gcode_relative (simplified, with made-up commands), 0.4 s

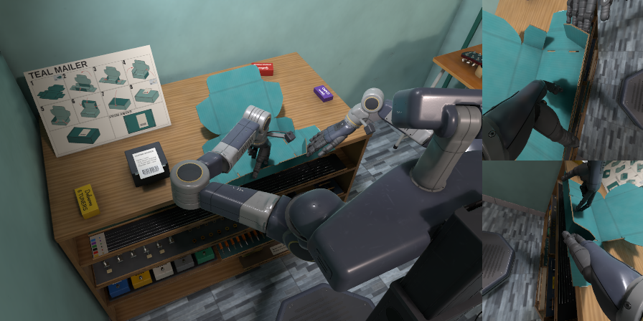R 438 -147 850, -18 -7 -98, 41 90 -14, 27, tips 56 104 74, 27 144 97, 5 149 107, -18 143 100, -40 123 85. L 478 130 870, -28 27 -92, -68 62 39, 96, tips 15 12 123, 24 -106 124, 6 -110 124, -10 -40 66, -22 -39 60. Base. Camera -250 533 1839, 60 -28 -75, -41 -91 1

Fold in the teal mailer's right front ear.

T1 G91 G1 X33.8 Y23.9 Z15.5 A-2.3 B10.4 C10.4 S27.9
T1 M100 (index) -1.0 0.0 0.5
T1 M100 (middle) -0.5 0.1 -1.0
T1 M100 (ring) 1.1 -0.7 1.8
T2 G91 G1 X0.0 Y0.0 Z0.0 A0.0 B0.0 C0.0 S95.8
T2 M100 (middle) 0.4 2.5 1.3
